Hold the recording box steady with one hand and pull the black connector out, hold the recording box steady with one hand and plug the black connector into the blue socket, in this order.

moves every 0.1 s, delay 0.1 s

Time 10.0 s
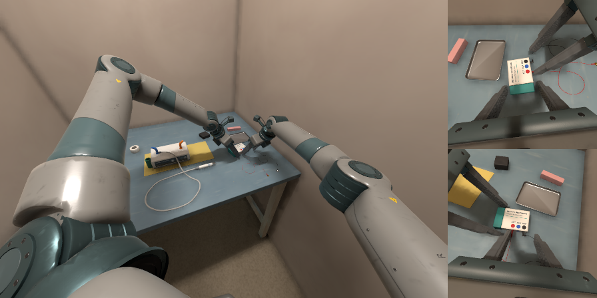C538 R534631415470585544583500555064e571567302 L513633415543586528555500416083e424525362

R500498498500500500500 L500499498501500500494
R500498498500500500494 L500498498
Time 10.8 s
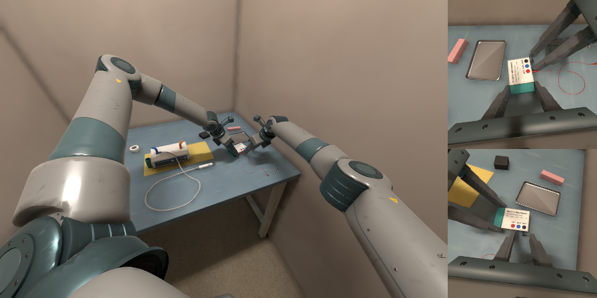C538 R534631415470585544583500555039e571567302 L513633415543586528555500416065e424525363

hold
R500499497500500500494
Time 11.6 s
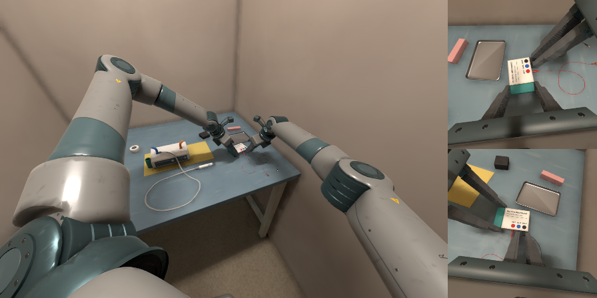C538 R534631415471585544583500555015e572567302 L513634415543586528555500417065e423525363

hold
R501500498
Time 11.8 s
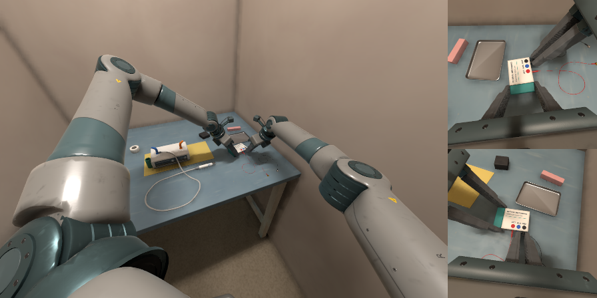C538 R534631415471585544583500556011e571567302 L513634415543586528555500416065e423525363

R501502499
R500505499
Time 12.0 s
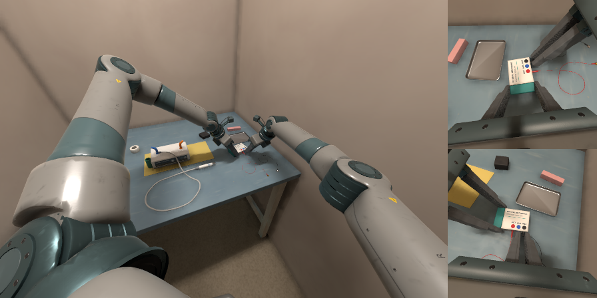C538 R534631415471585544583500555011e571567302 L513634415543586528555500416065e423525362

R499506499
R499505498
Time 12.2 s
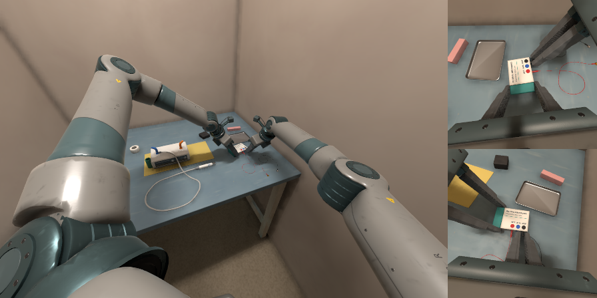C538 R534632416471585544583500555011e570568302 L513634415543586528555500416065e423525363

R500504498
R501503498 L501498498
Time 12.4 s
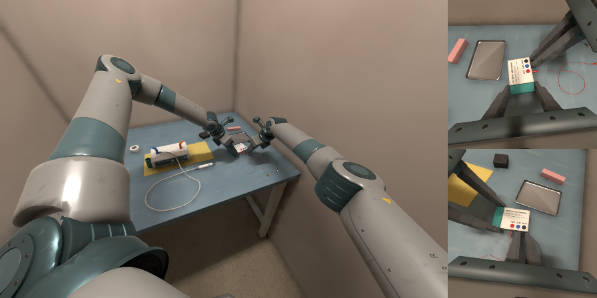C538 R534633416471585544583500556012e569568302 L513634415543586528555500417065e423525363

hold
hold
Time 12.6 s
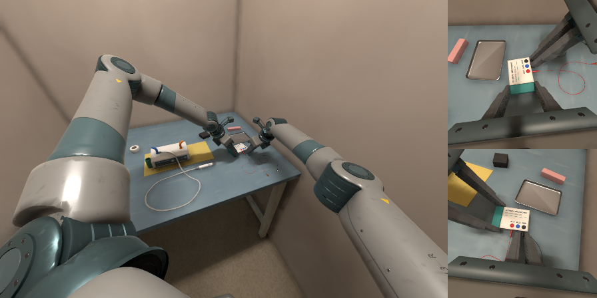C538 R534634416471585544583500556011e568569302 L513634415543586528555500417065e424525363

hold
hold
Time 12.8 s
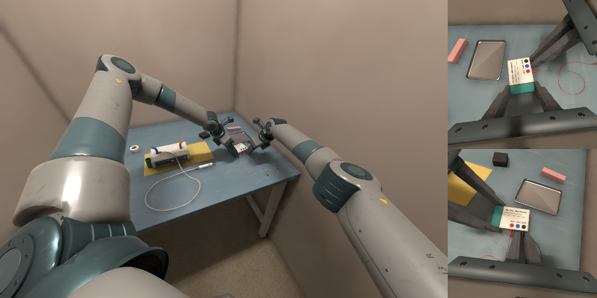C538 R534634416471585544583500556011e568569302 L513633415543586528555500417065e424525363

R500499497500500500496
hold
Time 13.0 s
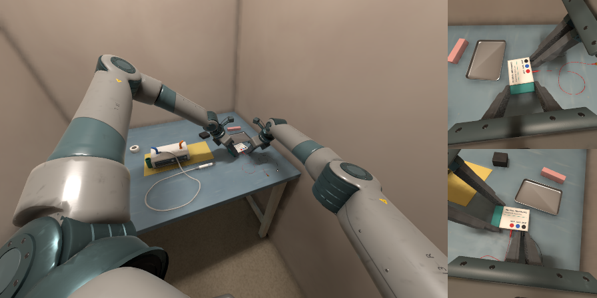C538 R534634416471585544583500555012e568569302 L513633415543586528555500417065e424525363

R500499497500500500497
hold
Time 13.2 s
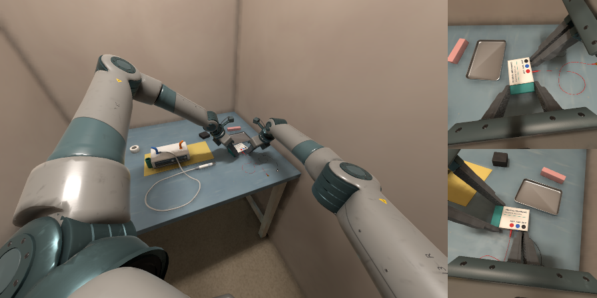C538 R534634416471585544583500555006e567569302 L513633415543586528555500417065e424525363

hold
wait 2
R500500497501500500504
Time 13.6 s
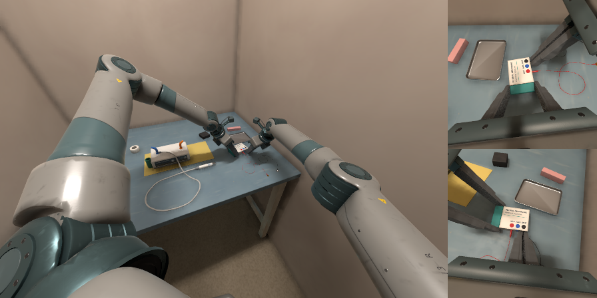C538 R534634416471585544583500555004e567569302 L513633415543586528555500417065e424525363

hold
hold
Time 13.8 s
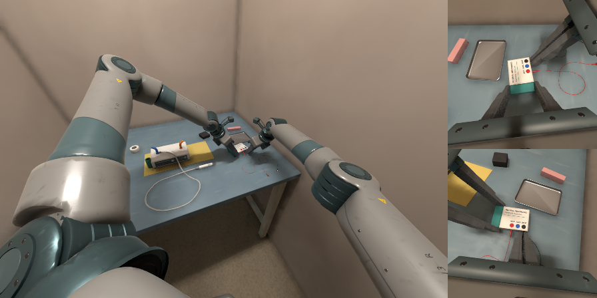C538 R534634416471585544583500555004e567569302 L513633415543586528555500417065e424525363

R500499497500500500500
hold
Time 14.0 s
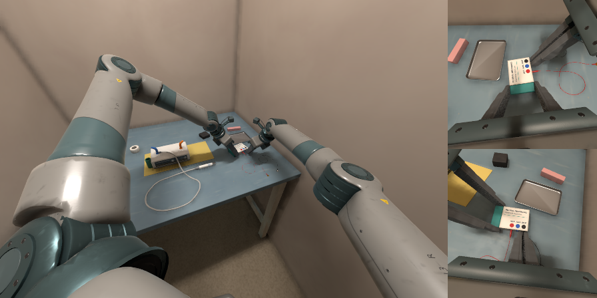C538 R534634416471585544583500556004e568569302 L513633415543586529555500417065e424525363

hold
hold
